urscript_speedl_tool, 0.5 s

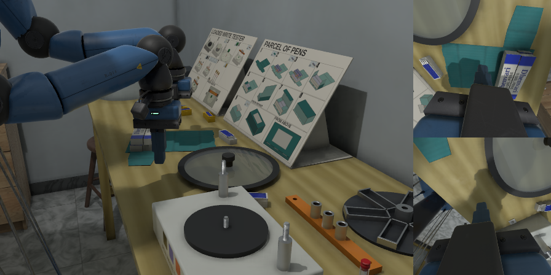R -105 338 764, 0 100 0, 100 0 -6, 0. L -90 338 1003, 1 100 0, -100 1 7, 0. Base. Camera 413, 0 36 93, 100 1 0

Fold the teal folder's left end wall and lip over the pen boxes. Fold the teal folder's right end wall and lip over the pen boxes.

speedl(in_tool([0.000, 0.000, 0.000, 0.00, 0.00, 0.00]), a=5) # right
rq_move(255) # right
speedl(in_tool([0.001, 0.000, 0.000, 0.00, 0.00, 0.00]), a=5) # left
rq_move(255) # left
set_base([0.016, 0.054, 0.051])
